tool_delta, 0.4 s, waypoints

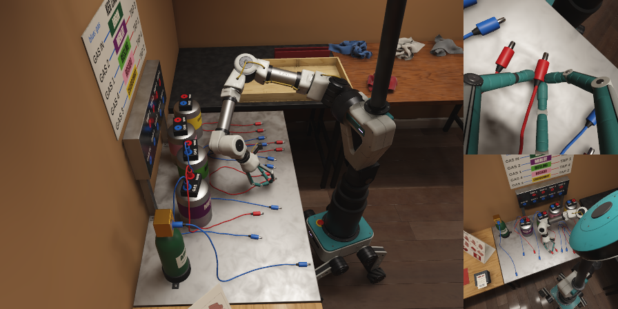R 133 1146 986, 52 85 11, 21 0 -98, 10, tips 0 -16 198, 8 7 197, -5 6 196. Base. Camera 1181, -2 70 71, 100 2 0

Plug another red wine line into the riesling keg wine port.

R532465394515474466490t500518494i493484495m507488496 B500500500
